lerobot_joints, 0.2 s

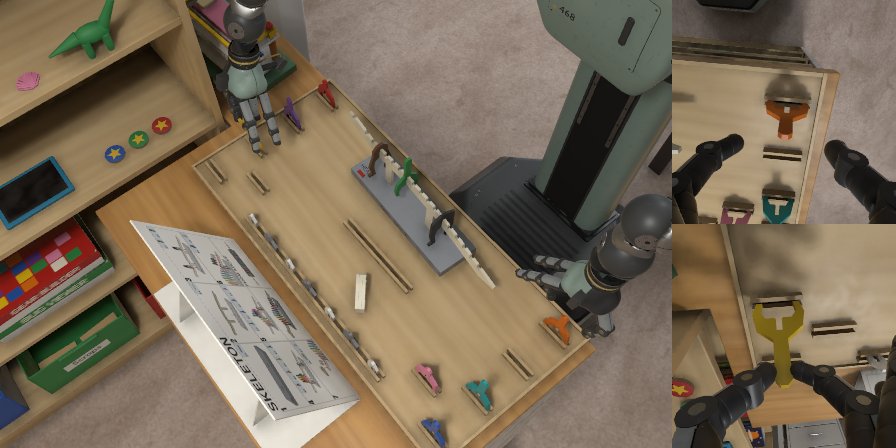R joints 109 52 -121 82 -60 9 31, 652 -392 122, 27 7 -96, -3 100 6, 10, tips 0 -15 144, 23 90 140, 0 13 146, -23 83 143. L joints 117 65 -120 126 -75 3 59, 441 313 123, 9 -4 -100, 0 100 -4, 66, tips 0 43 145, 23 -102 130, 0 -41 147, -23 -102 129. Torso joints 683. Base. Camera 971 438 1258, -25 -40 -88, -79 61 -5
{"right_j1.pos": 109.2, "right_j2.pos": 52.0, "right_j3.pos": -121.1, "right_j4.pos": 82.2, "right_j5.pos": -60.0, "right_j6.pos": 9.2, "right_j7.pos": 30.8, "right_grip.pos": 8, "right_thumb_x.pos": 0.0, "right_thumb_y.pos": -14.9, "right_thumb_z.pos": 144.5, "right_index_x.pos": 23.0, "right_index_y.pos": 89.7, "right_index_z.pos": 139.6, "right_middle_x.pos": 0.0, "right_middle_y.pos": 12.6, "right_middle_z.pos": 146.1, "right_ring_x.pos": -23.0, "right_ring_y.pos": 83.2, "right_ring_z.pos": 142.6, "left_j1.pos": 116.8, "left_j2.pos": 65.1, "left_j3.pos": -119.8, "left_j4.pos": 125.6, "left_j5.pos": -74.6, "left_j6.pos": 2.7, "left_j7.pos": 58.8, "left_grip.pos": 52, "left_thumb_x.pos": 0.0, "left_thumb_y.pos": 42.7, "left_thumb_z.pos": 145.1, "left_index_x.pos": 23.0, "left_index_y.pos": -102.2, "left_index_z.pos": 129.5, "left_middle_x.pos": 0.0, "left_middle_y.pos": -40.8, "left_middle_z.pos": 146.9, "left_ring_x.pos": -23.0, "left_ring_y.pos": -102.5, "left_ring_z.pos": 129.1, "t1.pos": 683.3, "forward.pos": 0.0, "left.pos": 0.0, "turn_left.pos": 0.0}

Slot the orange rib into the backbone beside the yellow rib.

{"right_j1.pos": 110.0, "right_j2.pos": 51.8, "right_j3.pos": -121.5, "right_j4.pos": 82.2, "right_j5.pos": -60.4, "right_j6.pos": 9.7, "right_j7.pos": 31.0, "right_grip.pos": 0, "right_thumb_x.pos": 0.0, "right_thumb_y.pos": -10.7, "right_thumb_z.pos": 142.8, "right_index_x.pos": 23.0, "right_index_y.pos": 91.6, "right_index_z.pos": 138.3, "right_middle_x.pos": 0.0, "right_middle_y.pos": 5.2, "right_middle_z.pos": 143.4, "right_ring_x.pos": -23.0, "right_ring_y.pos": 82.9, "right_ring_z.pos": 142.7, "left_j1.pos": 116.8, "left_j2.pos": 65.1, "left_j3.pos": -119.7, "left_j4.pos": 125.6, "left_j5.pos": -74.6, "left_j6.pos": 2.7, "left_j7.pos": 58.8, "left_grip.pos": 53, "left_thumb_x.pos": 0.0, "left_thumb_y.pos": 42.9, "left_thumb_z.pos": 145.1, "left_index_x.pos": 23.0, "left_index_y.pos": -101.5, "left_index_z.pos": 130.0, "left_middle_x.pos": 0.0, "left_middle_y.pos": -41.2, "left_middle_z.pos": 146.8, "left_ring_x.pos": -23.0, "left_ring_y.pos": -102.6, "left_ring_z.pos": 129.0, "t1.pos": 683.2, "forward.pos": 0.0, "left.pos": 0.1, "turn_left.pos": 0.0}
